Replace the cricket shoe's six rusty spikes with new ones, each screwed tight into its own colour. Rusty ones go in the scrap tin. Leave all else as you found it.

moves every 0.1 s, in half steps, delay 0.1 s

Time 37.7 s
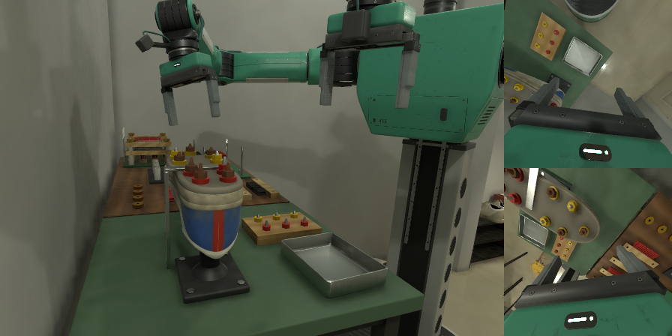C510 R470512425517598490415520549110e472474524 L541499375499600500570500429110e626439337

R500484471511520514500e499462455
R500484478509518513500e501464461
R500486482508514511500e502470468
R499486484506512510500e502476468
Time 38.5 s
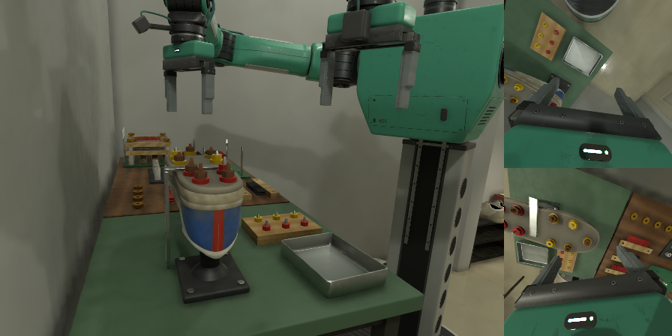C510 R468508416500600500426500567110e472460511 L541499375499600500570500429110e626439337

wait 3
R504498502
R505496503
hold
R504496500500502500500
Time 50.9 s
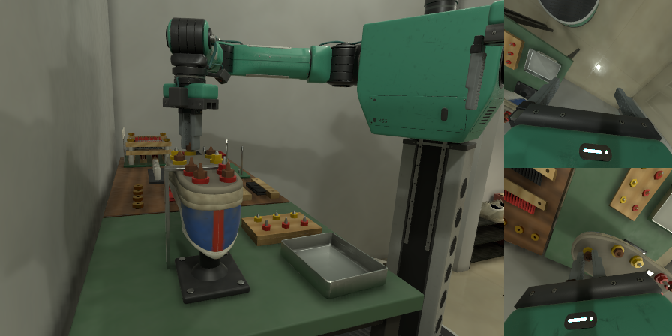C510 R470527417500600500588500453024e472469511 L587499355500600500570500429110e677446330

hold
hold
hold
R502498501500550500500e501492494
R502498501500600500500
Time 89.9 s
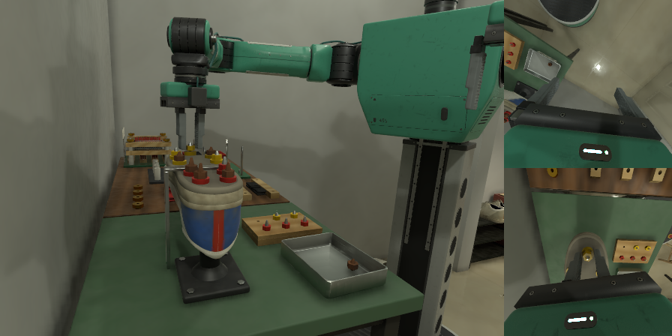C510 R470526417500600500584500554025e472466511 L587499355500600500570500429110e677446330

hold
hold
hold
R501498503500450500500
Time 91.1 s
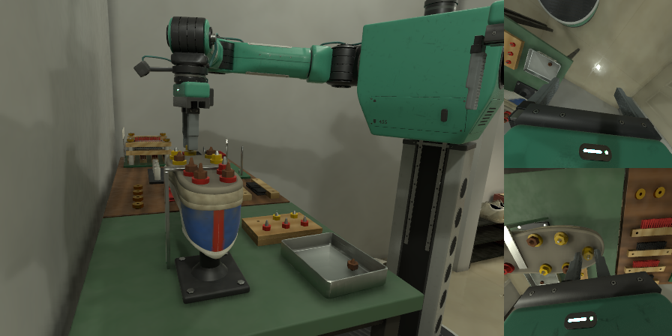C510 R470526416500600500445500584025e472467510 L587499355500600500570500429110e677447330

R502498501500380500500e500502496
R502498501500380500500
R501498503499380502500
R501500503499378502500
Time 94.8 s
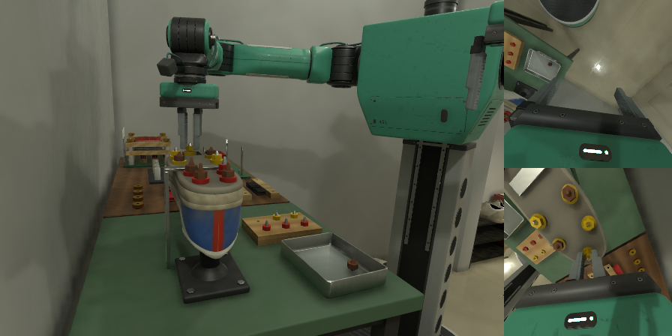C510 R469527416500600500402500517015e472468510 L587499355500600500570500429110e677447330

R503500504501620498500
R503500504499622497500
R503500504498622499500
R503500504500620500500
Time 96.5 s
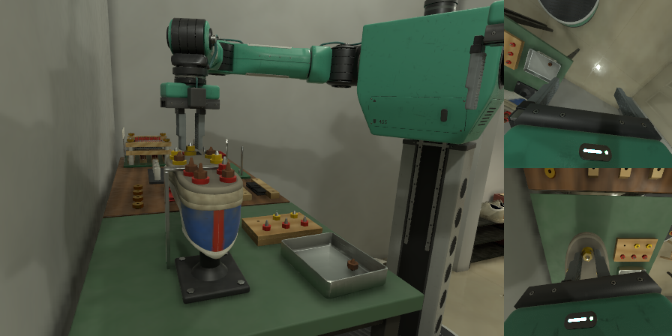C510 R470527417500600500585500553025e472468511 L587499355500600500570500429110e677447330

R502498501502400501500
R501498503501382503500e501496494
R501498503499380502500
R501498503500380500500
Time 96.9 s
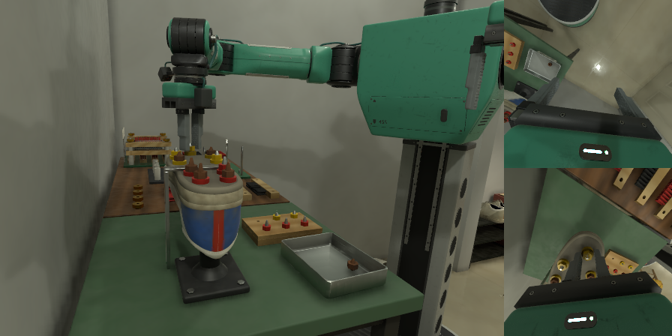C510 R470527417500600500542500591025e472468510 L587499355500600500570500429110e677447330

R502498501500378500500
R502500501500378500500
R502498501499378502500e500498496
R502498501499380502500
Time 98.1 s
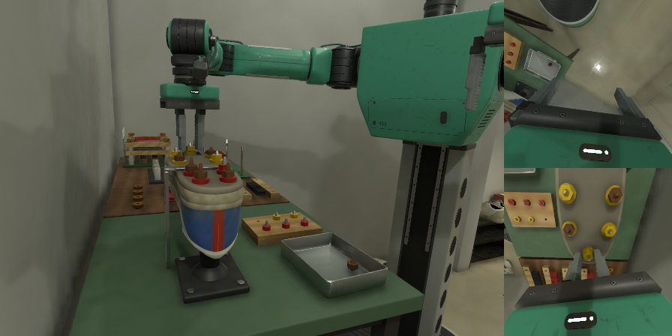C510 R470527417500600500422500437025e472468511 L587499355500600500570500429110e677448330

R502498501502380501500
R502498501502380501500e500500491
R502500501500378500500
R501500503500378500500
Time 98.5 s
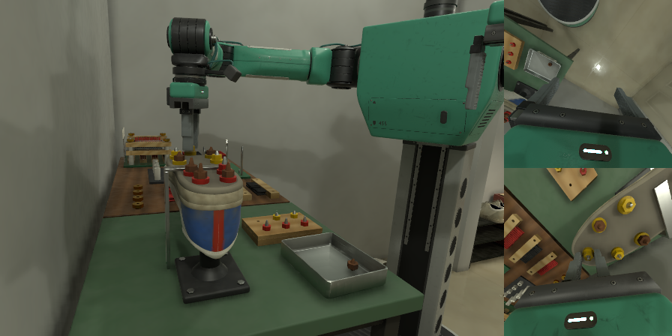C510 R470527417500600500501500400025e472469510 L587499355500600500570500429110e677447330

R501500503500382500500
R500496500500396500500e501498494
R501498503499416502500
R501498503499450502500
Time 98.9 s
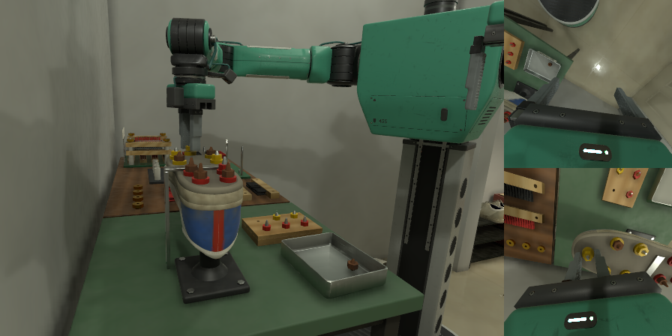C510 R470527417501600500576500435025e472469511 L587499355500600500570500429110e677447330

R501498503500482500475
hold
hold
hold
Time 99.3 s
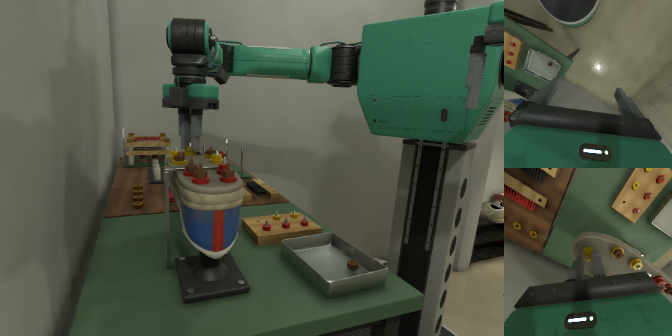C510 R470527417500600500588500453015e472469511 L587499355500600500570500429110e677447330

hold
hold
R502498501500550500500
R502498501500600500500
R502498501500620500500e501496494
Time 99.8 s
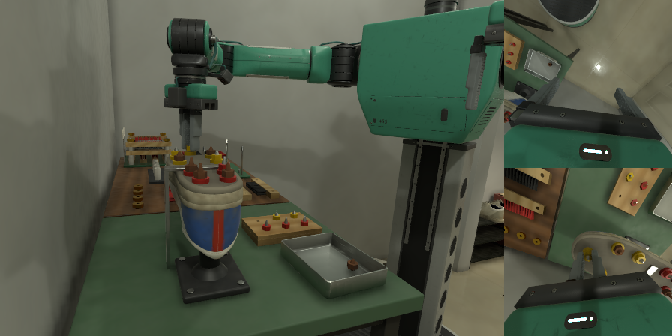C510 R470527417500600500574500433015e472469511 L587499355500600500570500429110e677447330

R501498503500620500500
R501498503500620500500
R501498503498622499500
R501498503498622499500
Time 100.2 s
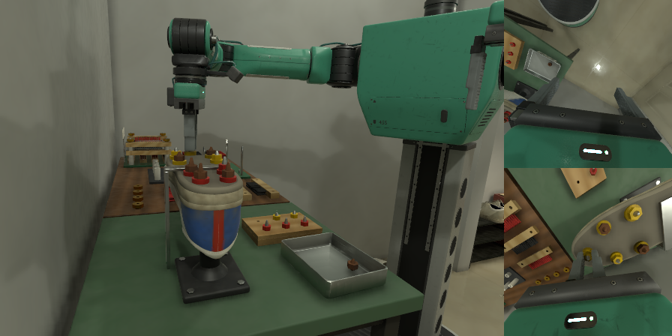C510 R470527416500600500495500400015e472469510 L587499355500600500570500429110e677447330

R501498503499622497500e500498496
R500498504498620499500
R500498504500622500500
R500498504500622500500
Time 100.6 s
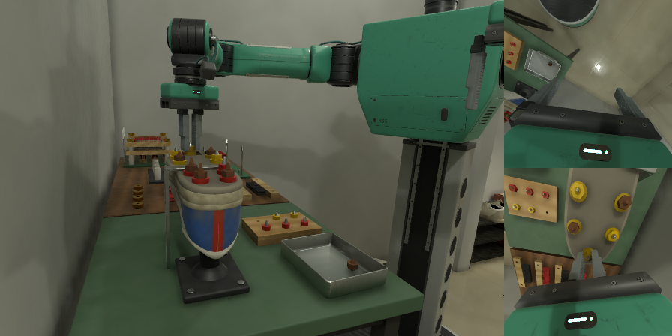C510 R470527416500600500419500442015e472469510 L587499355500600500570500429110e677446330

R500498504498620499500e500496496 Le497500501
R502498505498620499500
R502498505500622500500
R502498505501622498500
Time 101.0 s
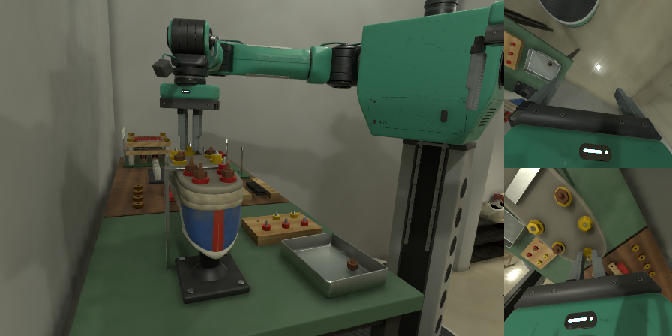C510 R469527416500600500404500527015e472468511 L587499355500600500570500429110e677446330

R503498504501622498500
R503498504501622498500e501494494
R503498504498622499500
R505498504498622499500
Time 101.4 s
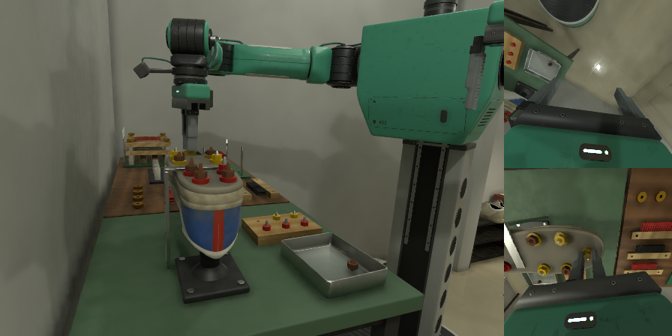C510 R469527416500600500462500592015e472468510 L587499355500600500570500429110e677446330

R505498504499620497500
R503498504499620497500
R504498502499620497500
R504498502499606497500e500498496
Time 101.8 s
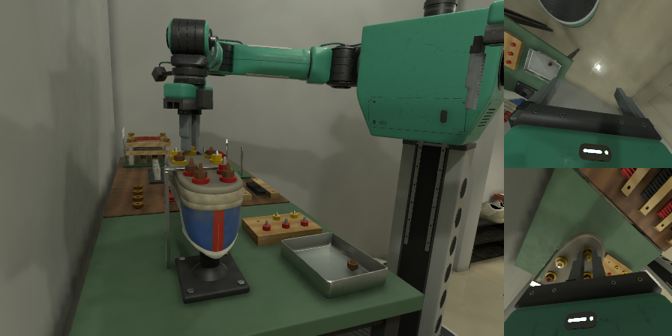C510 R469527417500600500548500588015e472468511 L587499355500600500570500429110e677447330

R504498502498584499510 Le495504497
R504498502500548500500
R504498502500516500500
R502496501
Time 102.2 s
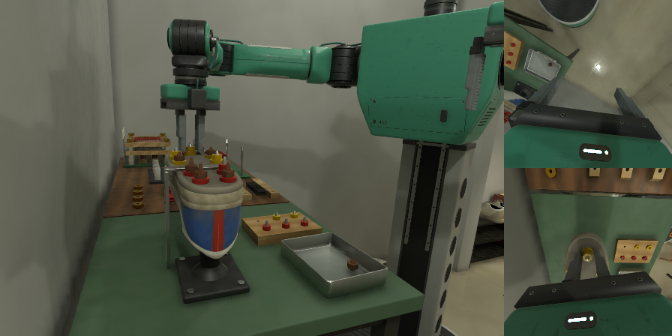C510 R470527417499600500585500553025e472468511 L587499355500600500570500429110e677447330

hold
hold
hold
R502498501500450500500
R502498501500400500500e500500496
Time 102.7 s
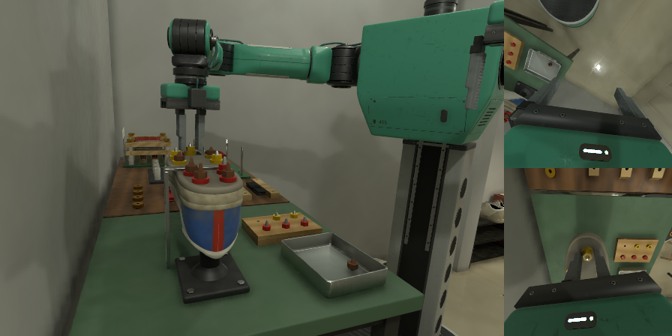C510 R470527417500600500585500553025e472468511 L587499355500600500570500429110e677447330

R501498503500382500500
R501498503502380501500
R501500503502380501500
R500498500499378502500e501498494
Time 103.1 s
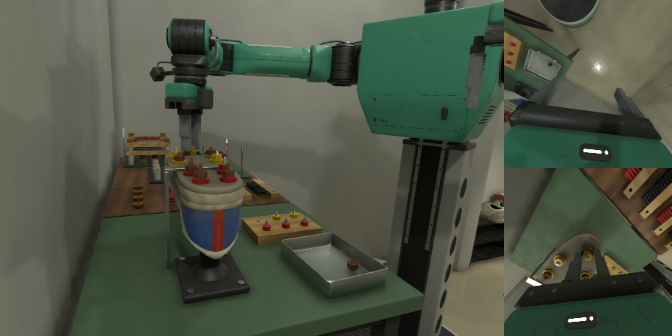C510 R470527417500600500521500598025e472468511 L587499355500600500570500429110e677446330

R502498501499378502500
R501496503500378500500
R501496503500380500500
R501500503500380500500
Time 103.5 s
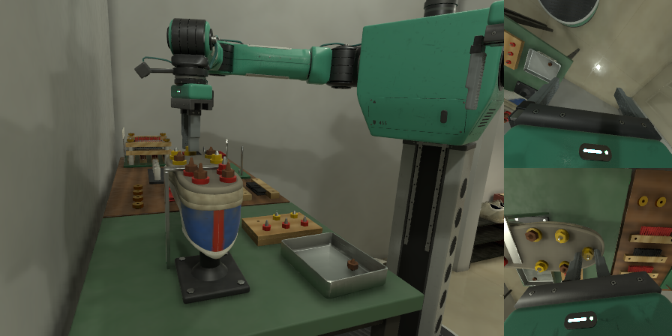C510 R470527417500600500436500577025e472468511 L587499355500600500570500429110e677447330

R502500501500378500500e500500496
R502498501499378502500
R502498501499378502500
R501500503502378501500
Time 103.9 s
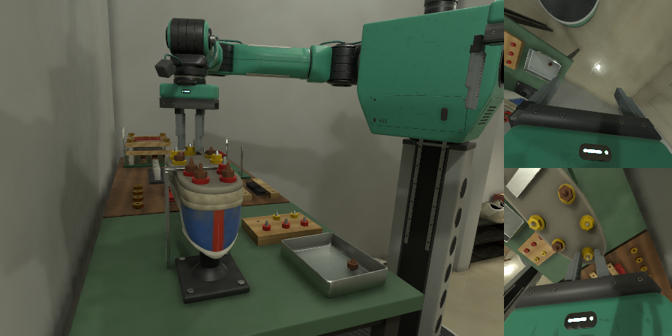C510 R470527416500600500400500499025e472468511 L587499355500600500570500429110e677446330

R502498501502380501500
R502498501500380500500e501498498
R502498501500378500500
R501496503500378500500
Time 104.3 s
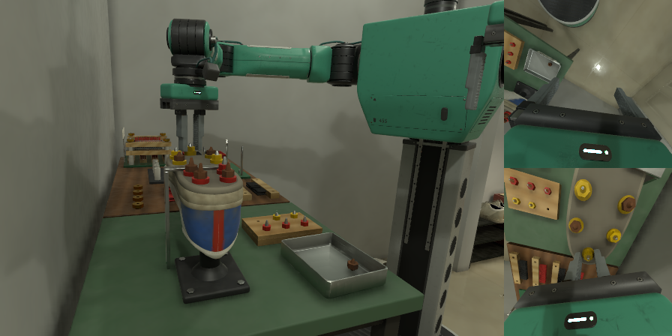C510 R470527417500600500439500421025e472469510 L587499355500600500570500429110e677446330

R501498503500378500500
R501498503499380502500
R502498501499380502500e501496494
R502498501502382501500
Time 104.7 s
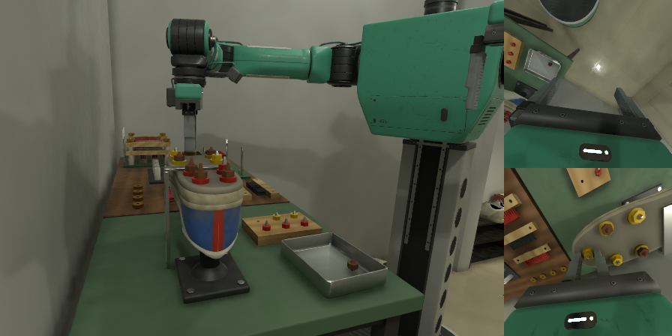C510 R469527417500600500524500403025e472470511 L587499355500600500570500429110e677447330

R502498501502394501500
R502498501500416500500
R501498503500452500500
R501498503500482500475
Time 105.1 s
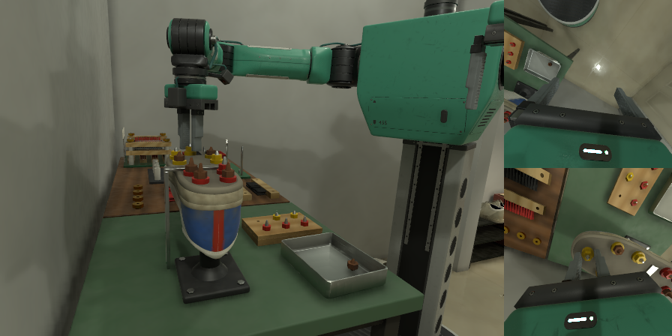C510 R470527416500600500584500446025e472469510 L587499355500600500570500429110e677447330

hold
hold
hold
hold
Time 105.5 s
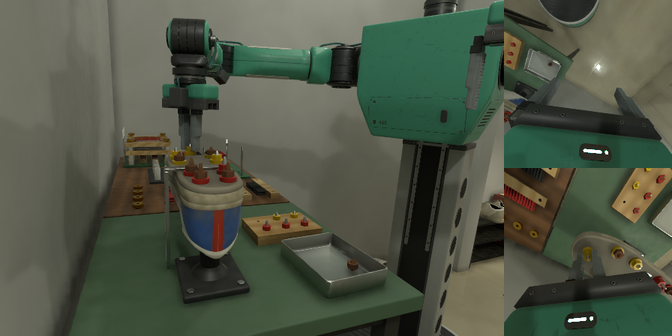C510 R470527417500600500588500453015e472469511 L587499355500600500570500429110e677447330

hold
R501500503500546500500
R501500503500592500500
R501500503500610500500e500498496
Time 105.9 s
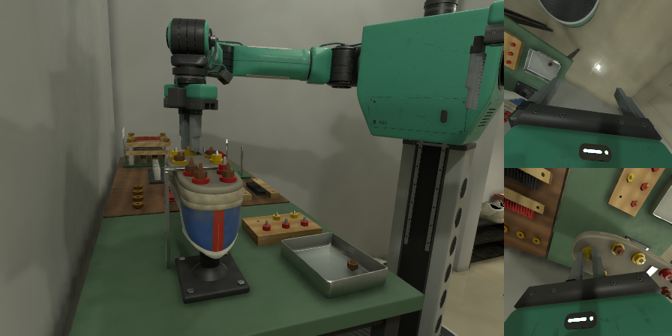C510 R470527417500600500576500434015e472469511 L587499355500600500570500429110e677447330

R501500503500612500500
R501500503498612499500
R501500503498612499500
R501500503500612500500e501498498
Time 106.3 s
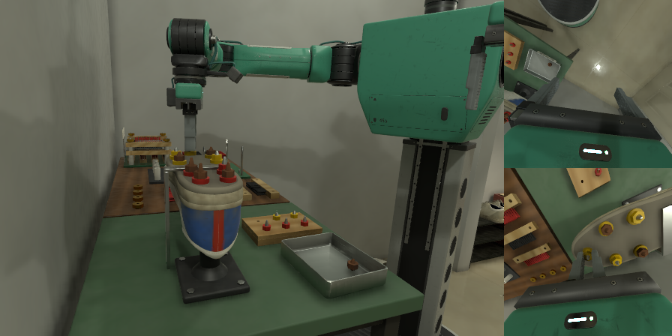C510 R470527416500600500503500400015e472469510 L587499355500600500570500429110e677446330

R501500503500612500500
R501500503498612499500
R501500503498612499500
R501500503498612499500e500496496 Le496500500
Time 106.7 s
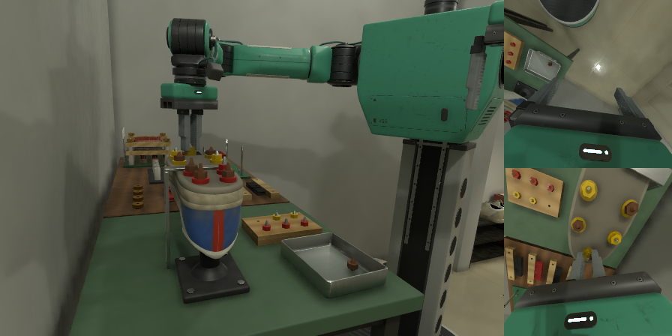C510 R470527416500600500428500430015e472469510 L587499355500600500570500429110e677447330

R501500503500612500500
R501500503500612500500
R503500504498610499500
R502500505498612499500
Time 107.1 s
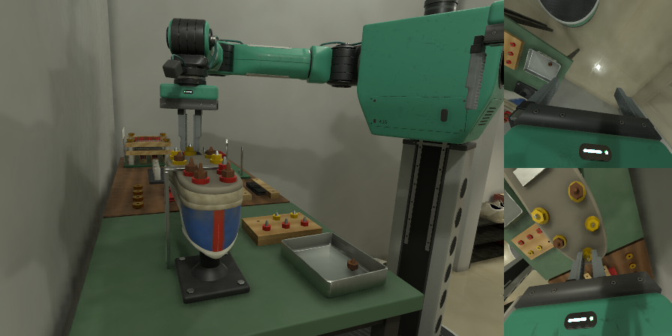C510 R469527416500600500400500506015e472468510 L587499355500600500570500429110e677446330

R503500504500612500500
R503500504501612498500e501494494
R503500504501606498500
R503500504501584498500
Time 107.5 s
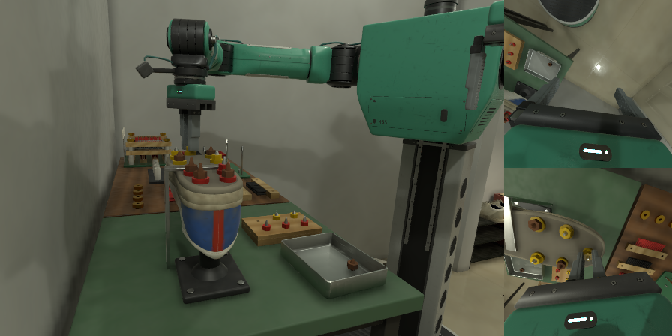C510 R469527416500600500437500577015e472468511 L587499355500600500570500429110e677447330

R503500504500560500500
R503500504500544500500
R503500504501536498500
R503498504501532498500
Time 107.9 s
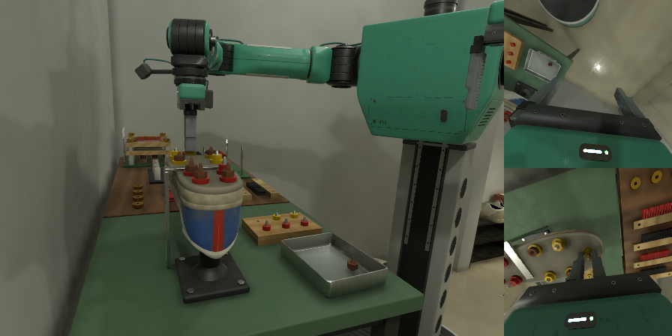C510 R469527416500600500475500597015e472468510 L587499355500600500570500429110e677447330

R503498504500530500500
R503498504500530500500
R503498504500532500500
R503498504498532499500
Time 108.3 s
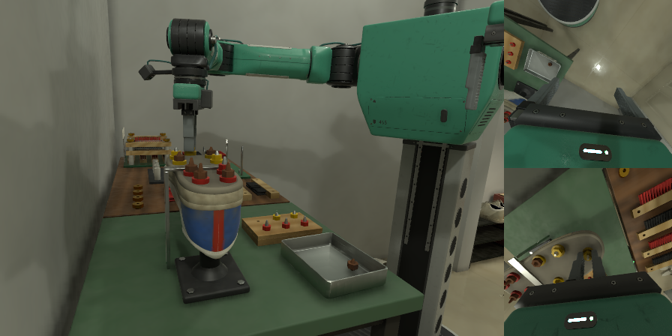C510 R469527416499600500498500600015e472468510 L587499355500600500570500429110e677447330

R503498504499532497500
R503498504501532498500
R503498504500530500500
R504498502500522500500
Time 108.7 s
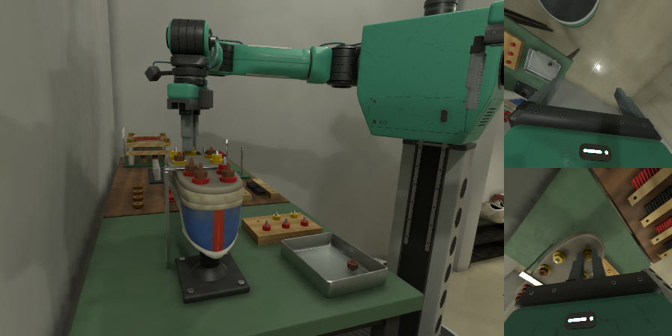C510 R469527416500600500521500598015e472468511 L587499355500600500570500429110e677447330

R504498502500516500500
R501498503500500500500
hold
hold
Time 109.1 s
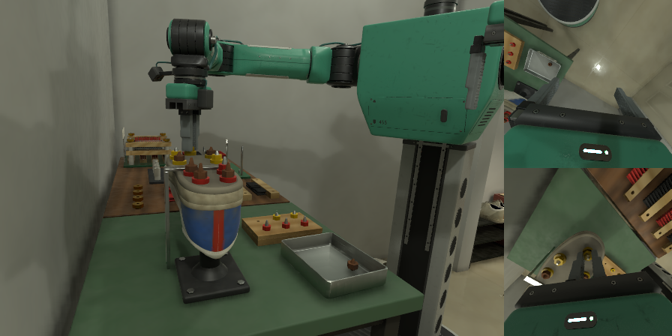C510 R469527416500600500527500596015e472469511 L587499355500600500570500429110e677447330

hold
hold
R501498503500500500510
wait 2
R502498501
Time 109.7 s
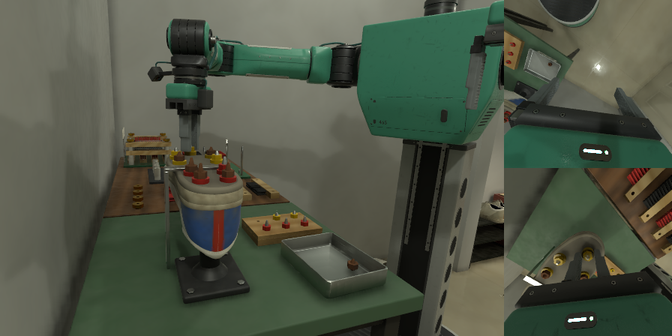C510 R469527417500600500527500596025e472469511 L587499355500600500570500429110e677447330

hold
hold
hold
R508482497500512500500
R518466491500526500500
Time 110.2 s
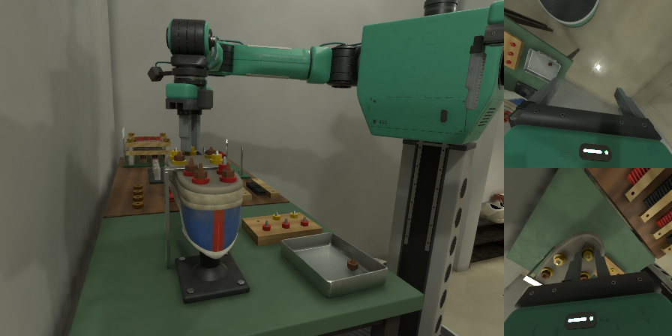C510 R469527417500600500527500596025e472469511 L587499355500600500570500429110e677447330

R543468474500540500500
R564484459500546500503
R556502462500542500500
R533516478498534499500
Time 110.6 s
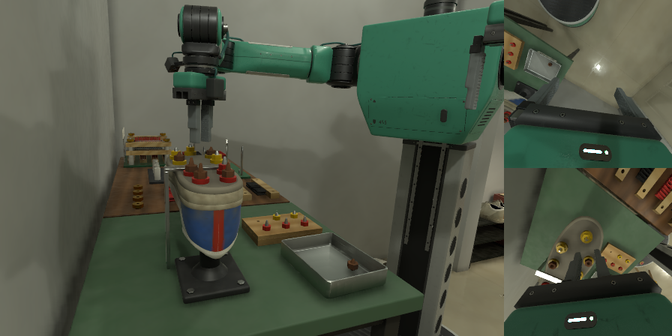C510 R477522411500600500551500586025e472466505 L587499355500600500570500429110e677447330

R514520493498520499500
R504516500
R501508503
hold
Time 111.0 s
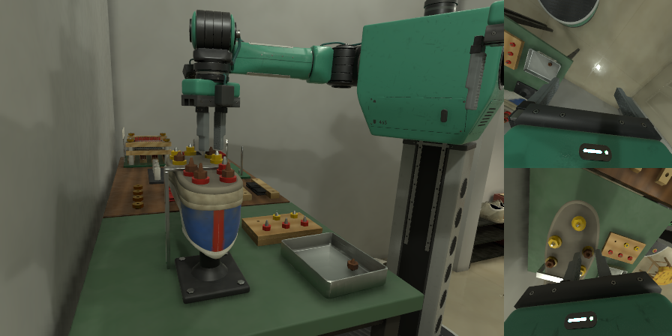C510 R482526408500600500564500577028e473468502 L587499355500600500570500429110e677447330

R502500501
hold
hold
hold
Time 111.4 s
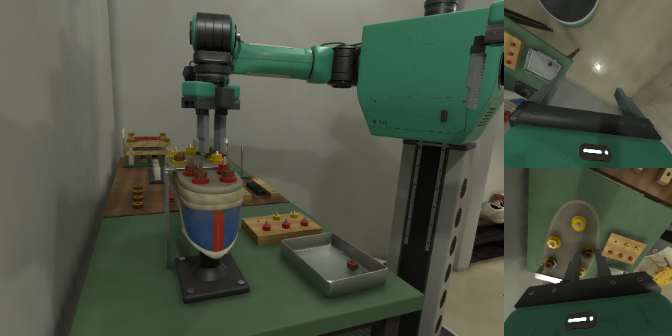C510 R482526408500600500564500577028e473468502 L587499355500600500570500429110e677447330

R501502503
R501504503502500501472
R501504503
R501500503
hold
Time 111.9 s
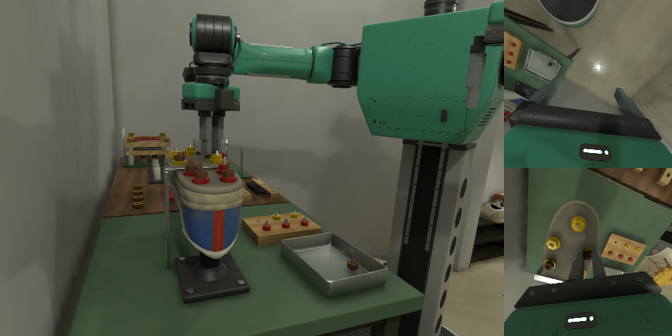C510 R482527408500600501564500577015e473469501 L587499355500600500570500429110e677447330

hold
hold
R501500503500476500500
R501500503500448500500
R501500503500416500500e501500494
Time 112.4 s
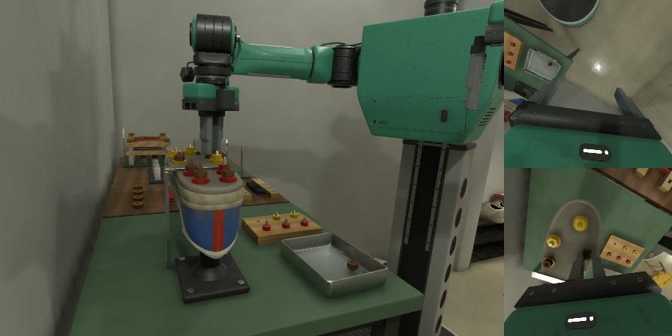C510 R482527408500600500555500584015e473469501 L587499355500600500570500429110e677447330

R501500503500392500500
R501500503500382500500
R501500503500380500500
R501500503502378501500e501500494
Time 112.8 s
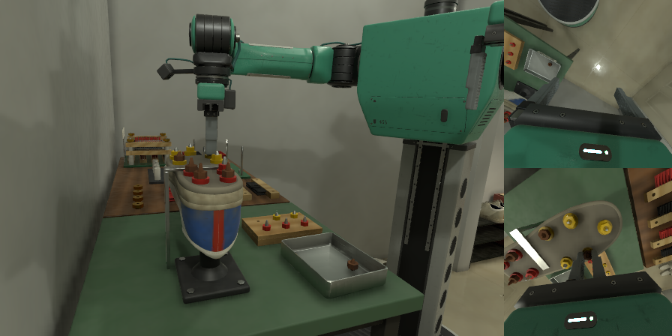C510 R482527408500600500479500598015e473469502 L587499355500600500570500429110e677447330

R501500503501378503500
R502500501500380500500
R502500501500380500500
R502500501500378500500
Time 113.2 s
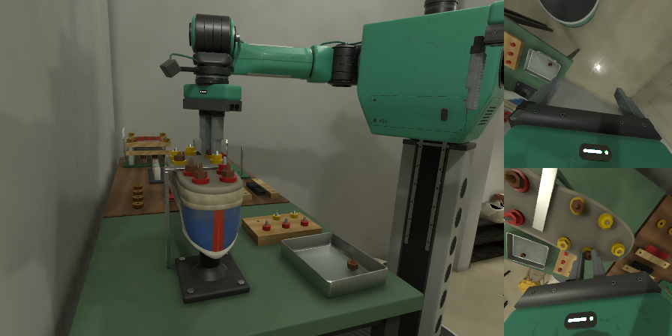C510 R482527408500600500411500545015e473469502 L587499355500600500570500429110e677446330

R502500501500378500500e500498496 Le496500500
R502500501500378500500
R502500501499380502500
R502500501499378502500
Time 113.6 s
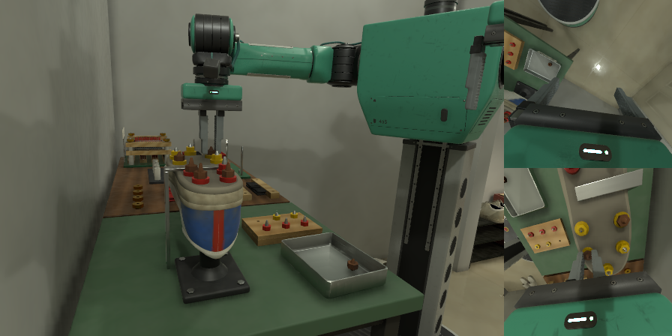C510 R482527408500600500409500458015e473469502 L587499355500600500570500429110e677446330

R502500501500378500500
R502500501500378500500
R504500502500380500500e501498494 Le496500500
R504500502499380502500
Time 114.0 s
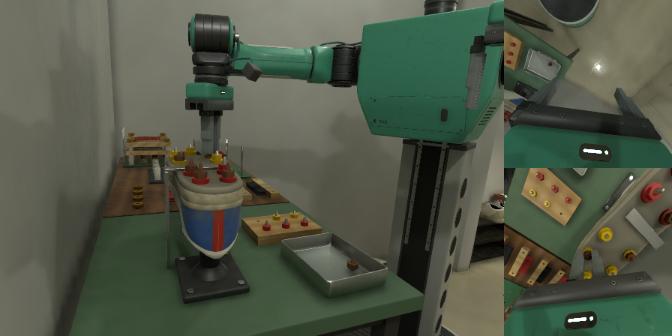C510 R481527408500600500476500403015e473470502 L587499355500600500570500429110e677446330

R504500502499380502500
R504500502500378500500
R504500502502380501500
R504500502502384501500
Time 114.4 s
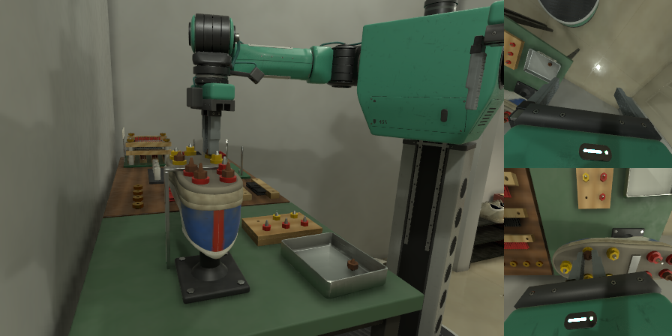C510 R481527408500600500560500420015e473470502 L587499355500600500570500429110e677446330

R503500504500398500510e501500494
R503500504500438500500
R503500504500478500500
R502498501
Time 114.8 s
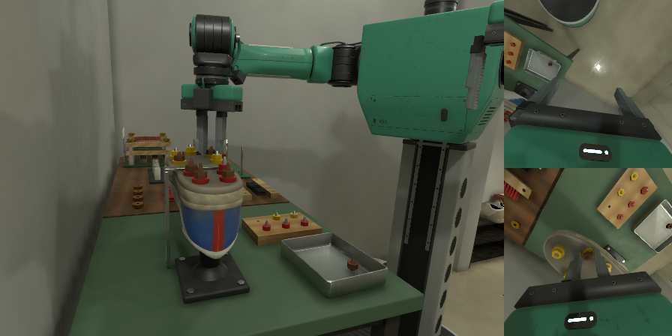C510 R482527408500600500595500468025e473470502 L587499355500600500570500429110e677446330

hold
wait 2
R501496503500550500500
R501498503500598500500
R502498501498618499500e501496498
